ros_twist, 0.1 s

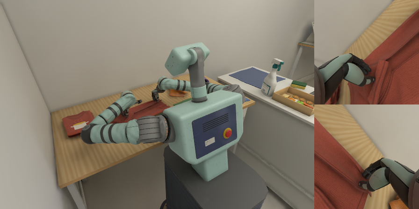R 630 -62 805, 1 0 -100, 100 9 1, 14, tips 13 26 104, 18 52 105, 4 53 105. L 561 203 813, 0 0 -100, -98 -18 0, 14, tips 12 -26 105, 18 -52 105, 3 -53 105. Base. Camera -401 466 1523, 74 -39 -55, -48 -87 -4

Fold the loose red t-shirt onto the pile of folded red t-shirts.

right_twist: {linear: {x: -0.075, y: -0.006, z: -0.001}, angular: {x: 0.00, y: 0.00, z: 0.00}}
right_gripper: {position: 0.014}
right_thumb: {thumb_x: 0.000, thumb_y: 0.000, thumb_z: 0.000}
right_index: {index_x: 0.000, index_y: 0.000, index_z: 0.000}
right_middle: {middle_x: 0.000, middle_y: 0.000, middle_z: 0.000}
left_twist: {linear: {x: -0.078, y: -0.056, z: -0.003}, angular: {x: 0.00, y: 0.00, z: 0.00}}
left_gripper: {position: 0.014}
left_thumb: {thumb_x: 0.000, thumb_y: 0.000, thumb_z: 0.000}
left_index: {index_x: 0.000, index_y: 0.000, index_z: 0.000}
left_middle: {middle_x: 0.000, middle_y: 0.000, middle_z: 0.000}
cmd_vel: {linear: {x: 0.000, y: 0.000}, angular: {z: 0.00}}
